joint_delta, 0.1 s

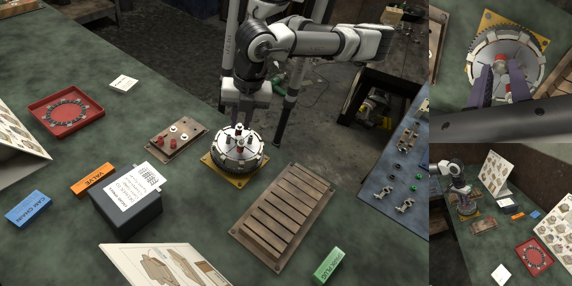R joints -65 105 75 111 71 99 114, 674 57 116, 0 0 -100, -31 95 0, 22. Torso joints 543. Base. Camera 1192 152 610, -64 -20 -74, -36 93 7

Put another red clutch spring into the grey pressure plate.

R501502497497497503502500 B500500500
